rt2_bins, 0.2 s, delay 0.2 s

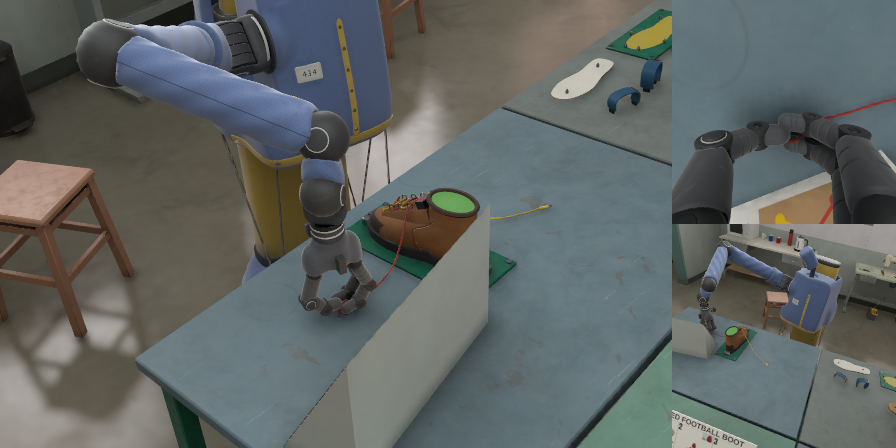R 821 -358 811, -2 3 -100, 6 100 3, 0, tips 0 -4 155, 15 3 158, -15 10 162. Base. Camera 1942 -880 1911, -73 35 -59, 49 87 -9

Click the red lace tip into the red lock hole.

0 128 128 128 128 128 128 255 128 123 131 128 132 130 128 132 130 128 128 128
